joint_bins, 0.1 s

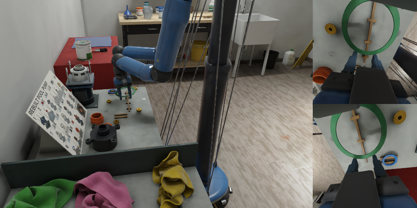R joints -9 0 94 -2 -100 -96, 409 -169 70, -10 -4 -99, 96 25 -11, 45. L joints -37 7 85 5 -96 -38, 372 -30 67, -11 -2 -99, -96 -25 11, 45. Torso joints 768. Base. Camera 49 1148 724, 10 -86 -50, -99 -12 1

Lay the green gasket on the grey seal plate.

125 127 148 124 119 129 122 129 126 147 124 120 128 123 128 128 128 128
